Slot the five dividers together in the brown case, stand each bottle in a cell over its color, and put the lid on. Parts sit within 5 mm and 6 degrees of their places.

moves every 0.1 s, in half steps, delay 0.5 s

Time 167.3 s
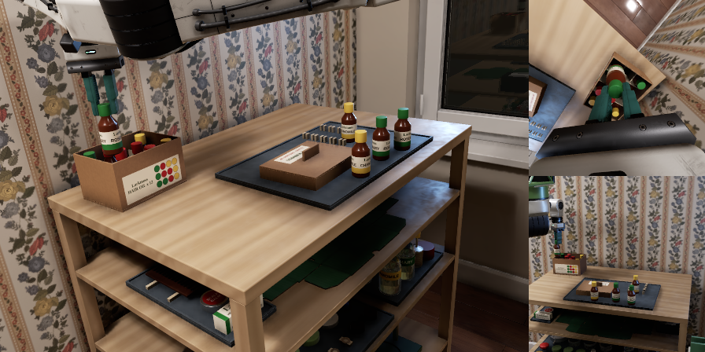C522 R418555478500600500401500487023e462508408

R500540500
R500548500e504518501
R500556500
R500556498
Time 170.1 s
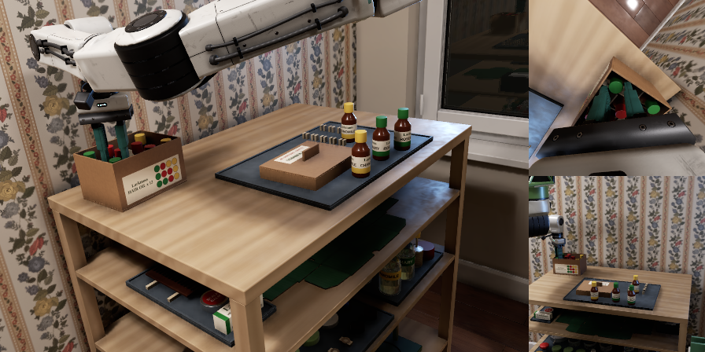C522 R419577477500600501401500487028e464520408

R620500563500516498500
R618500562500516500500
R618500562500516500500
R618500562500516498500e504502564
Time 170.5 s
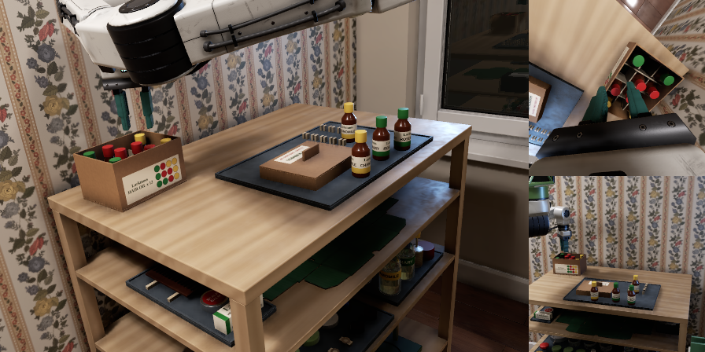C522 R434565485499600501400499494040e463516408

R618500562500516498500e502478574
R618498560500516500500e505478578
R618498560500516500500e513492586
R618500562500516498500e522502592
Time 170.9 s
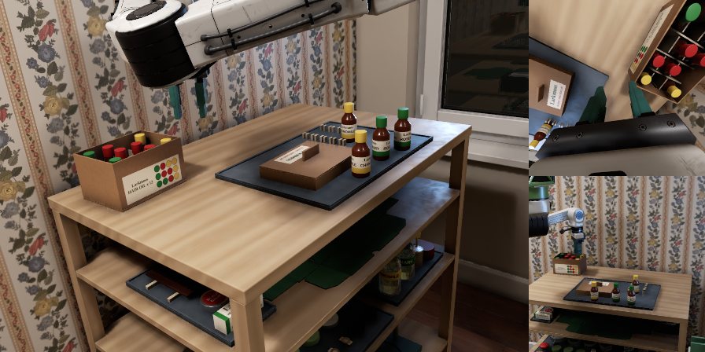C522 R459565498499600500400499505042e463519416

R618500562500516498500e530504596
R618500562500516500500e537502599
R618500562500516500500e543498600
R618498562500516500500e551500600
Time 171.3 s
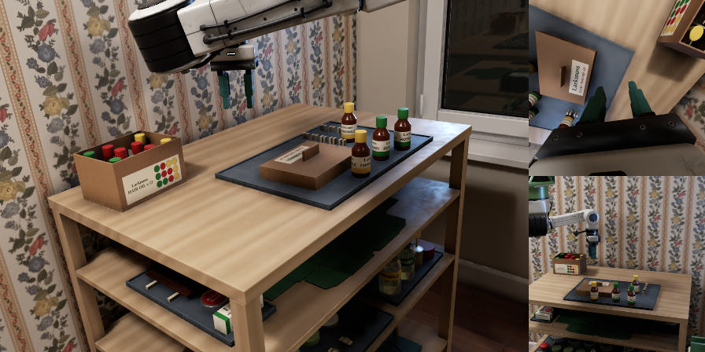C522 R483565511499600500401499517042e464517432

R618498560500516500500e558498597
R615500560500516498500e563494592
R596502552502516498500
R574506539502514500500
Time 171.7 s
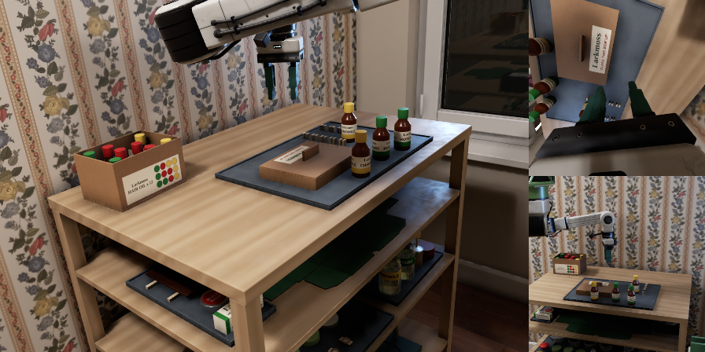C522 R508566524499600500404500528042e470517452

R552514527
R535524517
R518530510
R509532504
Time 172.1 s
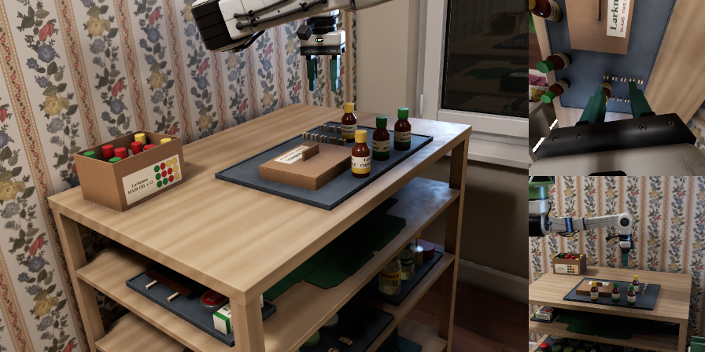C522 R533566537500600500408500539042e482516473

R502522500
R500508500
hold
hold
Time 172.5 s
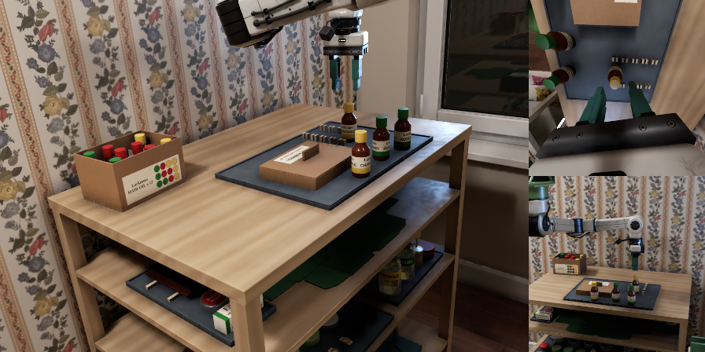C522 R545569543499600500411499545042e491517482

hold
R500516500500502500500
R498534498498502500500
R498544498
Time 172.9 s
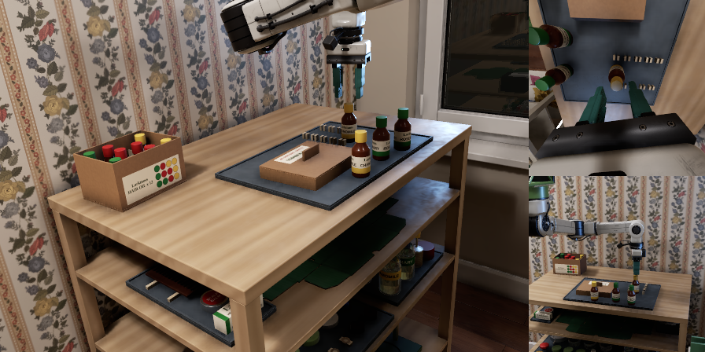C522 R546573544500600500411499545042e492520482

R500538498e501514496
R500522500
R500508500
hold
R500500500500500500460
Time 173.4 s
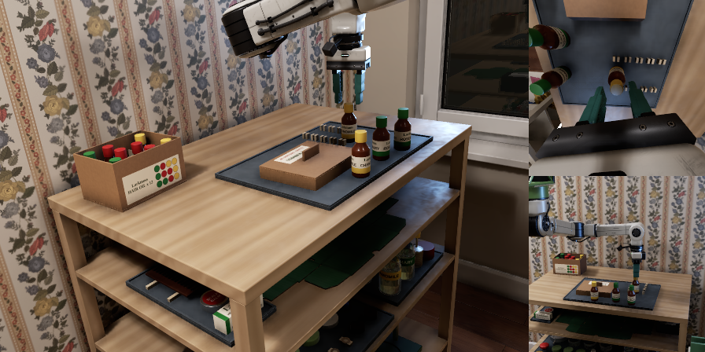C522 R546578544500600500411500546042e492522481

R500500500500500500460
R500500500500500498460
hold
hold
R500498500500500500466
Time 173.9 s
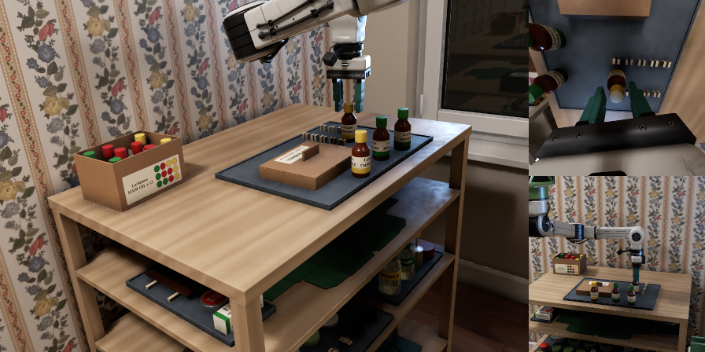C522 R546582544500600500411500546042e492524481

hold
hold
hold
hold
hold
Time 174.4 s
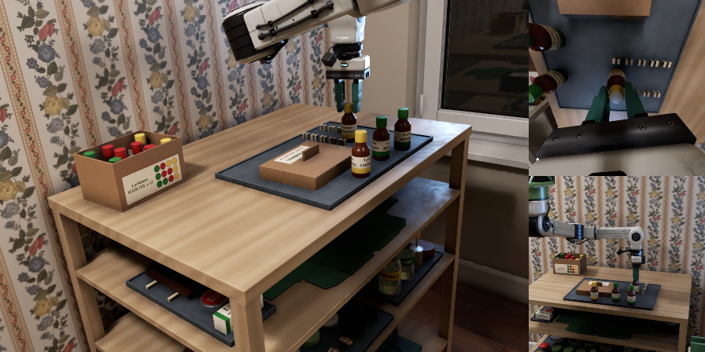C522 R546582544501600500411501546025e492524481

hold
R502470498
R500438500
R500408500
R498394500e493440513
R491388496
R477394491e478428496
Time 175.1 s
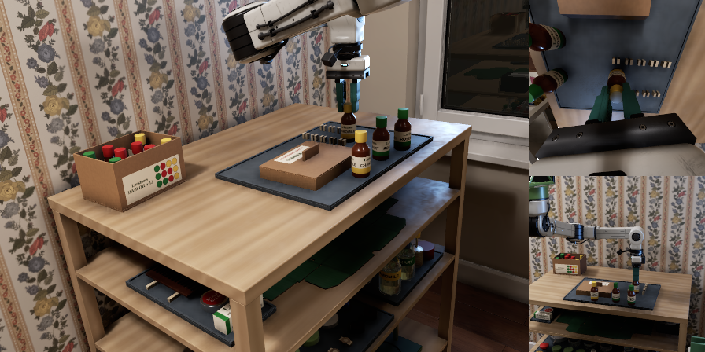C522 R546582544501600500411501546023e492524481

R446420483e462434474
R416450473500502502500e445452448
R396478467e444482436
R393492466e447500430
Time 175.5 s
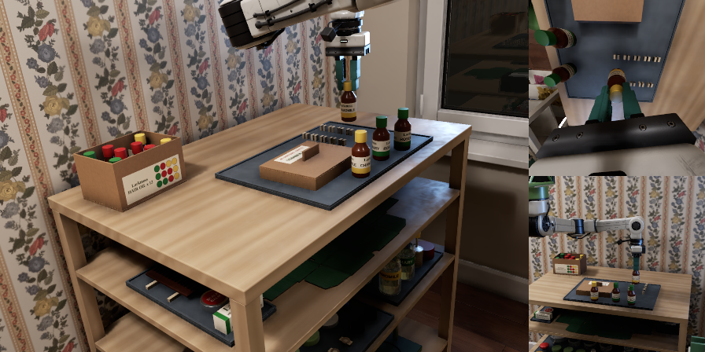C522 R545565544501600500411501546023e491516482

R391498466e449500427
R391502466e454502425
R391498466500502500500e461498431
R391498466e466498434
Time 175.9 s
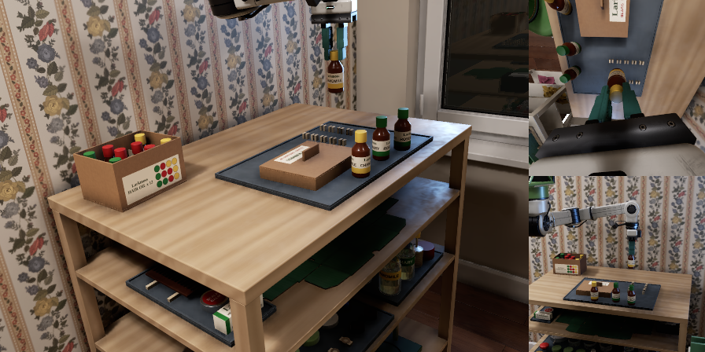C522 R535548541500600500411500546023e483503477

R391500466e470498435
R393498466e474496436
R391498466e479494443
R391500466e482498445
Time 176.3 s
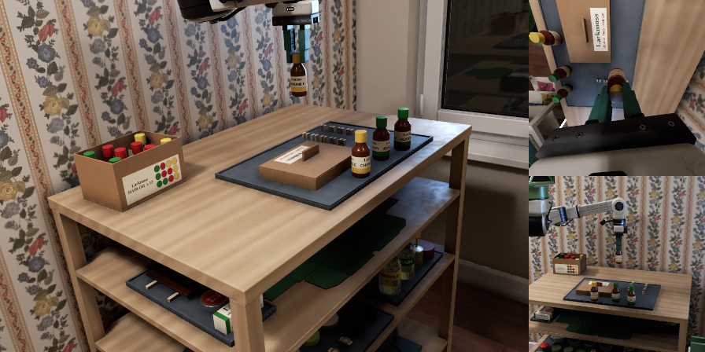C522 R512548533500600500411500546023e473503462

R391498466500502500500e485496450
R393498466e488492457
R393498466e491492464
R393498466e493490466
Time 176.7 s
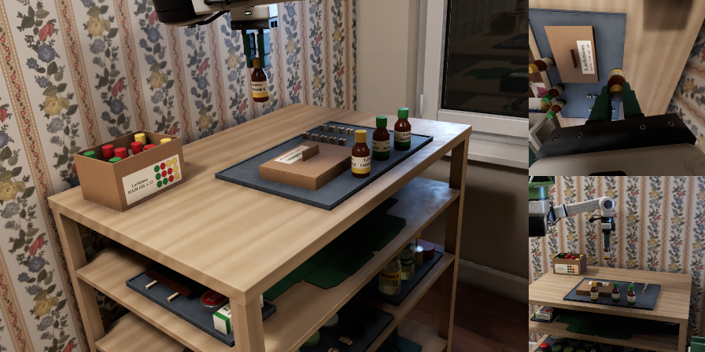C522 R489548526500600500412500547023e466502448

R391498466
R393498466500502502500
R406500469
R424506475
